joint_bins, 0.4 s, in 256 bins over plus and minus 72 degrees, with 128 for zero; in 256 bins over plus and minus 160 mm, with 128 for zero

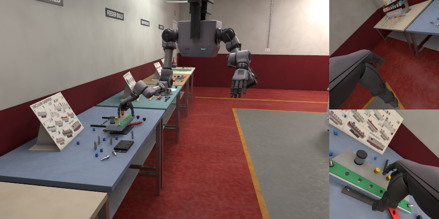R joints 7 -1 82 -38 -83 83, 453 -369 119, 0 0 -100, 17 -99 0, 57, tips 15 -3 124, 25 95 125, 5 44 74, -11 40 66, -27 38 60. L joints 10 30 120 26 -90 14, 498 375 335, 0 0 -100, -100 0 0, 96, tips 15 12 123, 26 -105 124, 5 -106 125, -16 -106 122, -40 -102 103. Torso joints 689. Base. Camera 2029 629 615, -89 -40 -24, -41 91 1

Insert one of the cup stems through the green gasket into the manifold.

128 128 137 128 120 122 85 128 140 128 127 117 128 128 128 128 128 128 128 128 128 128 128 128 128 128 128 128 255 128 128 128 128 128 128 128 128 128 128 128 128 128 128 128 128 128 128 128
